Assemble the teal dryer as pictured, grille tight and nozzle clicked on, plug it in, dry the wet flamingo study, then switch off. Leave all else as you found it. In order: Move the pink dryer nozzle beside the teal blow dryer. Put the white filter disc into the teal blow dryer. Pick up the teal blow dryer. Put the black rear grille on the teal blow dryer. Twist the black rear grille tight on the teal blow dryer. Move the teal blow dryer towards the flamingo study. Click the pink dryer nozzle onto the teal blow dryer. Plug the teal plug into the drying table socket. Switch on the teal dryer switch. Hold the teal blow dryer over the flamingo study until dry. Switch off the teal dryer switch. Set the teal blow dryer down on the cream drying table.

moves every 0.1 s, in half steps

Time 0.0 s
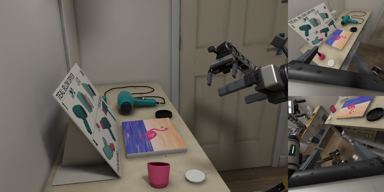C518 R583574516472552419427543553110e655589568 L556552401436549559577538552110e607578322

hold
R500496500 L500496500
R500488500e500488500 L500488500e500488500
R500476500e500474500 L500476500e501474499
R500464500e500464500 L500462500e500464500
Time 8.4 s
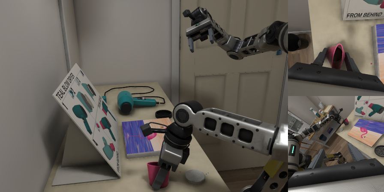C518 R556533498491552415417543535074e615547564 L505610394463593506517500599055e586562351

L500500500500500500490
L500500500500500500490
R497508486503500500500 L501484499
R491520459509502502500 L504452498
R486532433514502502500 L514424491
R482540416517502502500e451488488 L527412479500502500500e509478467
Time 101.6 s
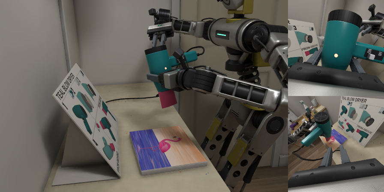C518 R512534512482557420406515532024e531517626 L511551464445509583583493556077e610560401

L521518427476506494500
L520518428476506494500
L520518434477506492500
L514514453483504495500
L508506477491502498500
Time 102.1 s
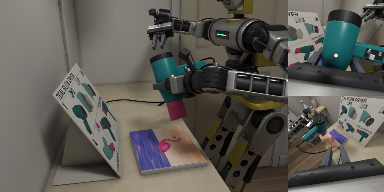C518 R512535512482557420406515532024e531517626 L516556447449528581585501553077e615550397

hold
hold
hold
hold
hold
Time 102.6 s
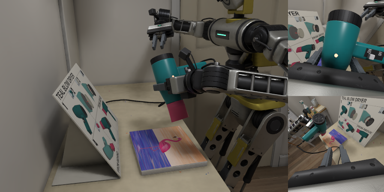C518 R512535512482557420406515532024e531517626 L516556446450529581585501552077e615550397

hold
hold
hold
hold
L500498500501500499500
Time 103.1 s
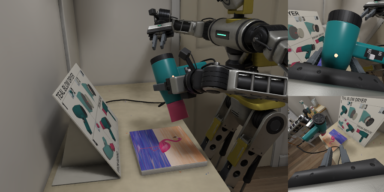C518 R512535512482557420406515532024e531517626 L516556446450529581585501552077e615550397

hold
L481490485506506503500
L458480466514512508500e434548516
L438474452520516510500e406558525
L431474445523518510500
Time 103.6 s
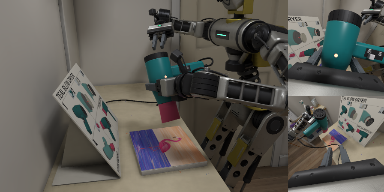C518 R512535512482557420406515532024e531517626 L508554440455520587589501546077e603557400

L434474448523518510500
L450480462517512508500
L466486477513506504500
L480490490509502502500
L486492498507502501500
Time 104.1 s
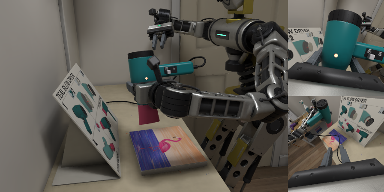C518 R512534512482557420406515532024e531517626 L496549431464504593593501536077e582559406

L489494503506502500500
L492494506506500500500
L493494510506500500500
L493494513506500500500
L495496514506498500500
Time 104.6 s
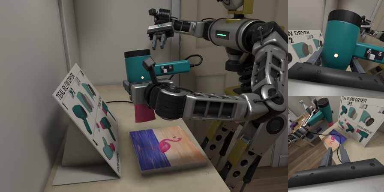C518 R512535512482557420406515532024e531517626 L494548433465500594594499535077e579560408

L495496514506498500500
L495494514506500500500
L494494519507500498500
L490494529511498500500
L485492540516498501500
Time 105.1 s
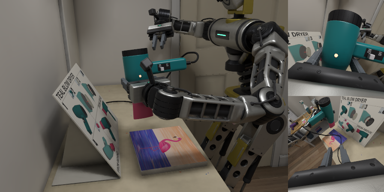C518 R512535512482557420406515532024e531517626 L492547438463494593593497537077e579563409

L480490552518498501500
L480490555520498499500
L485494546518498501500
L490496532513498501500
L492496523508498500500
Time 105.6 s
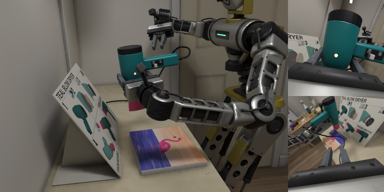C518 R512535512482557420406515532024e531517626 L487546450462480590592492537077e578570416

L495496517507500498500
L496498516506500500500
L495498514506500500500
L498498514506500500500
L498498514
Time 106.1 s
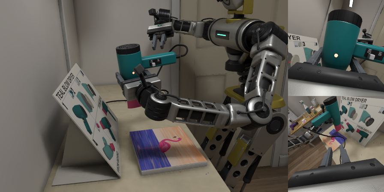C518 R512535512482557420406515532024e531517626 L486546454461475589592490537077e577572418

L501498514503498500500
L505498515
L511498518501498499500
L519500523497494497500
L535500532491492495500
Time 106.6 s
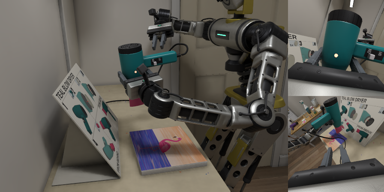C518 R512535512482557420406515532024e531517626 L488546459458475587591489540077e581574418

L553502543486488492500
L569506555481484488500
L575508558481484488500
L563506547483488489500
L544504529486492492500
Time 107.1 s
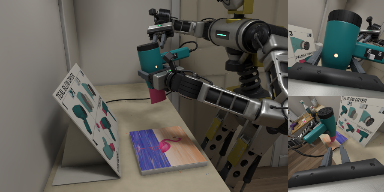C518 R513534512482557420406515532024e531517626 L504548472445494583583488554077e602570408

L527502512491496495500
L517502499494498497500
L510502493496500499500
L504502490496500499500
L502500486496500499500
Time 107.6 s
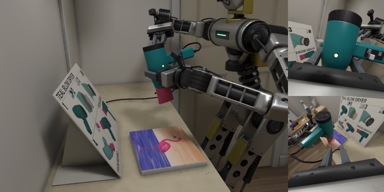C518 R512535512482557420406515532024e531517626 L508549472443501582582490557077e606565405

L502500486496502499500
L505502486496502499500
L504502484494500497500
L505502483494500497500
L506504476494502497500
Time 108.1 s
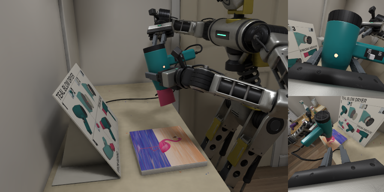C518 R512535512482557420406515532024e531517626 L509550468444506582582492557077e608562403

L510508463490504496500
L512512451484504496500
L517516443480504495500
L518520436479504494500
L520522431477506495500
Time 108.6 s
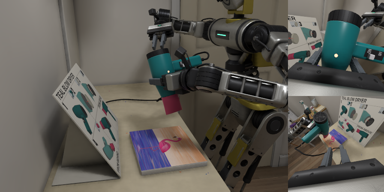C518 R512534512482557420406515532024e531517626 L513554454447521582584498554077e612555399

L519518441481506497500
L513508468490502496500
L508500491
L503498500
hold
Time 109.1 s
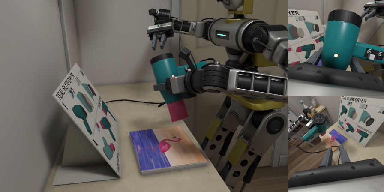C518 R512535512482557420406515532024e531517626 L516556446450530581585501553077e615550397

hold
hold
hold
hold
hold
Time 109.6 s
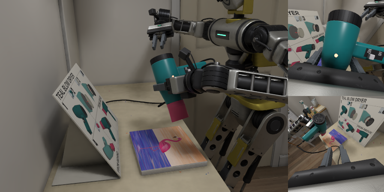C518 R512535512482557420406515532024e531517626 L516557446450530581585501553077e615551397

hold
hold
hold
hold
hold
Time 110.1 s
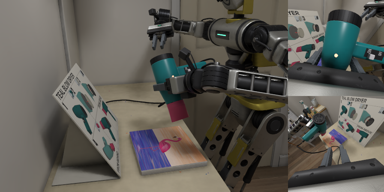C518 R512535512482557420406515532024e531517626 L516556446450530581585501553077e615551397

L497496497503502500500
L475488480509508505500
L450478462516514509500
L434472448522518512500
L430472444523518510500
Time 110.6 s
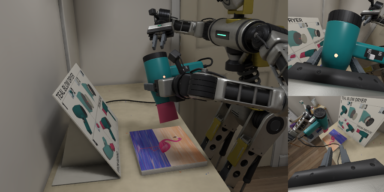C518 R512535512482557420406515532024e531517626 L507553439456518588590501544077e601558400

L440476453520514508500
L456482468516510506500
L472488480510506504500
L480490490507502501500
L486494498506500500500
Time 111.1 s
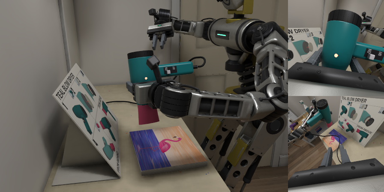C518 R512535512482557420406515532024e531517626 L496549431464505593593500536077e582559406

L490494505506500500500
L493494507506500500500
L495494509506500500500
L495494512506500500500
L496494513506500500500
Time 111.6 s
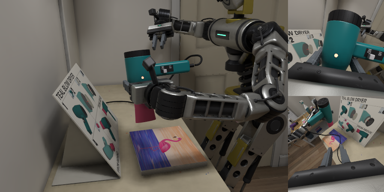C518 R512535512482557420406515532024e531517626 L494548433464500593593499536077e580560407

L495494514506500500500
L495494514506498500500
L494494519507498501500
L492494523510500501500
L487494535514500499500
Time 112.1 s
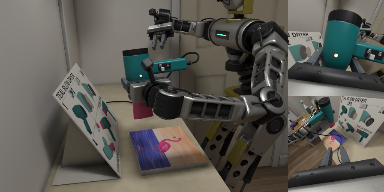C518 R512535512482557420406515532024e531517626 L492547437464494593593498536077e580563409

L481492548517498499500
L481492553520496499500
L484492550518498501500
L487494537516498501500
L490496526510500501500
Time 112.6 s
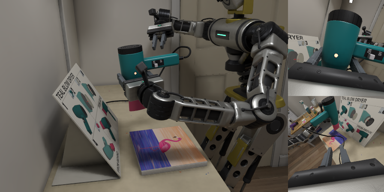C518 R512535512482557420406515532024e531517626 L487546450462480590592492537077e578569415

L494498519506500500500
L496498516506500500500
L496498513506498500500
L496498513506498500500
L498498514
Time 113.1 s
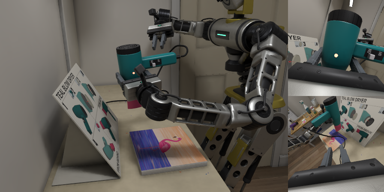C518 R512535512482557420406515532024e531517626 L486546454461475589592490538077e578572417

L501498514504500498500
L503496514
L505498515501498499500
L511498518499496499500
L519500520497496497500
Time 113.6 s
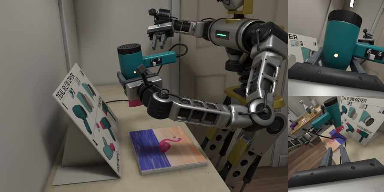C518 R512535512482557420406515532024e531517626 L487546458459475588591489539077e580574418

L537500531491492495500
L553502546486488492500
L567504554483484489500
L572508558481484488500
L563506547483488489500
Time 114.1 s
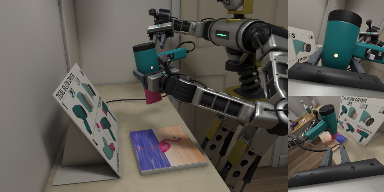C518 R512535512482557420406515532024e531517626 L501547469447491584584488552077e599572410

L545504531487492493500
L525504512493496496500
L514502499496500496500
L508500491494500497500
L507500490496500499500
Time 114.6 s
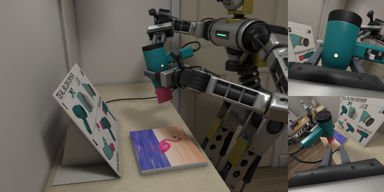C518 R512535512482557420406515532024e531517626 L508549473443500582582489557077e606565404

L504502490496500499500
L502502489
L502500486496500499500
L504502484496502499500
L505502483494502497500
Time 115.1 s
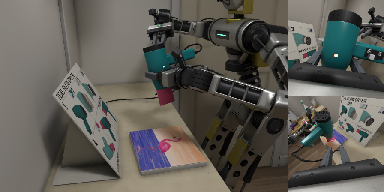C518 R512535512482557420406515532024e531517626 L509550469444505582582491557077e607563403

L505502480494502497500
L509506470491502498500
L512510457487502496500
L515514446483504495500
L516518438479506494500
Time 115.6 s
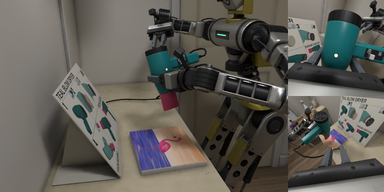C518 R512534512482557420406515532024e531517626 L512552459446515583583495555077e611557400

L518520436477506495500
L520520434480506495500
L516514453486504495500
L509506478
L504500496
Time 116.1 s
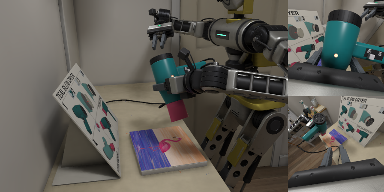C518 R512535512482557420406515532024e531517626 L516557446450530581585500552077e614550397

hold
hold
hold
hold
hold
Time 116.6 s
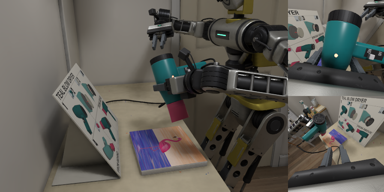C518 R512535512482557420406515532024e531517626 L516557446450530581585500552077e615550397

hold
L475486480509506505500
L449476461517514511500
L433472449522518512500
L430474444523518510500
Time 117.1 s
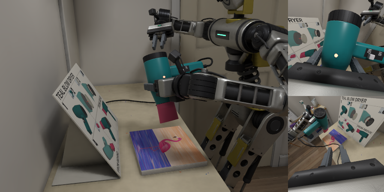C518 R512535512482557420406515532024e531517626 L507553439456518588590501544077e601557400

L441476452522516509500
L456482468516510506500
L471488481510504504500
L481492491507502501500
L487494499506502500500
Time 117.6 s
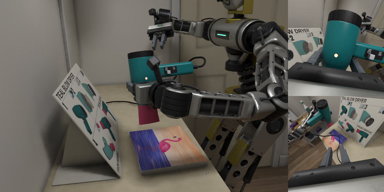C518 R512534512482557420406515532024e531517626 L496549431464504593593500536077e582559406

L490494505506502500500
L493494507506500500500
L495494509506498500500
L493494510506500500500
L493494513506500500500
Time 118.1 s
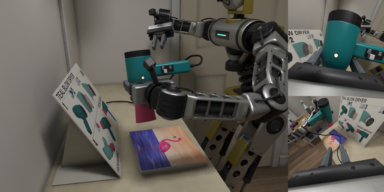C518 R512535512482557420406515532024e531517626 L494548433464500593593499536077e580560407

L495494514506500500500
L496494516506498500500
L494494519507498501500
L491494522508500500500
L487494532511500500500
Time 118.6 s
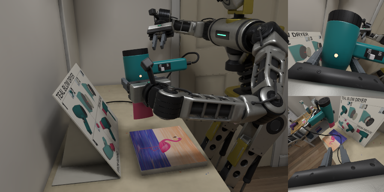C518 R512535512482557420406515532024e531517626 L492547437464495593593497536077e580562409

L482492546517498499500
L481492553521496501500
L482492552521498501500
L488494540516498501500
L491496527508500500500
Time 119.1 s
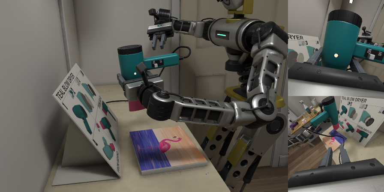C518 R512535512482557420406515532024e531517626 L487546450462480590592492537077e578569415

L495498517506500500500
L496498516506500500500
L496498516506500500500
L495496514506500500500
L496498513506498500500
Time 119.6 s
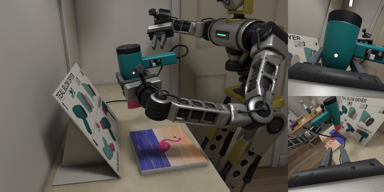C518 R512535512482557420406515532024e531517626 L486546454462476589592490537077e577571417

L501498514
L503498514
L506498514501498499500
L509500517500496497500
L518500519497496497500
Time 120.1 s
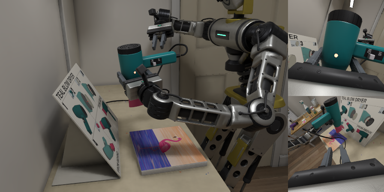C518 R512535512482557420406515532024e531517626 L487546458459475588591489539077e580573418

L534500531493494496500
L553502543487488493500
L566504552483484489500
L572506558480484487500
L562506548483488489500
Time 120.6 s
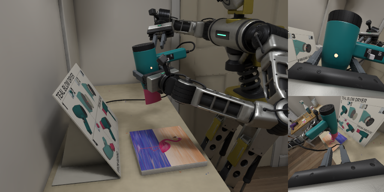C518 R512535512482557420406515532024e531517626 L500547469447490584585488552077e598571410

L545504531487492493500
L526502513493496496500
L516502504496498496500
L510500495494500497500
L507500493
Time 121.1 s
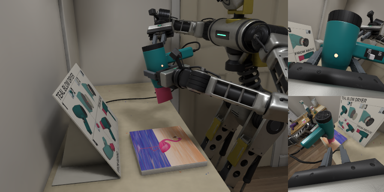C518 R512535512482557420406515532024e531517626 L508549473443500582582489557077e605565404

L505502488496500499500
L504502487497500497500
L504500487496500499500
L502502486496502499500
L503502481494502497500
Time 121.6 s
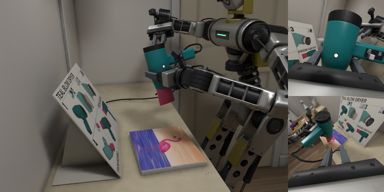C518 R512535512482557420406515532024e531517626 L509550470444504583582491556077e607562403

L506502479494502497500
L510506468490502496500
L511512456484502496500
L515516443481504497500
L519518438480506495500
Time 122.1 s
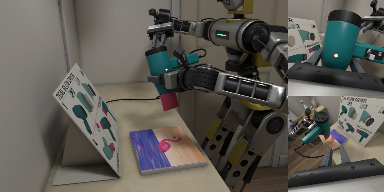C518 R512535512482557420406515532024e531517626 L511552459446515583583496555077e611556400

L518520436479506494500
L518520436479506494500
L516514453487504496500
L510504480494500497500
L504500496
